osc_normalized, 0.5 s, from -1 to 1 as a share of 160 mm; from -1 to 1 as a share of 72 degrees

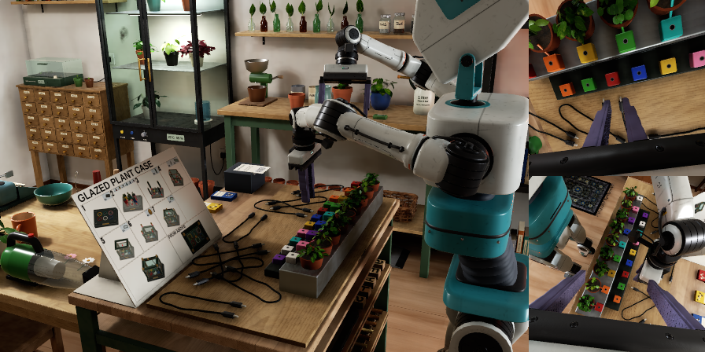R 437 -189 319, -10 46 -88, 98 21 0, 120. L 517 -108 88, -2 -14 -99, 9 99 -14, 22. Base. Camera -57 1386 721, 41 -85 -33, -90 -43 -3

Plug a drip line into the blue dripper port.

[0.000, 0.000, 0.000, 0.000, 0.000, 0.000, -0.87, 0.007, -0.001, -0.116, 0.000, 0.000, 0.000, 0.65, 0.000, 0.000, 0.000]
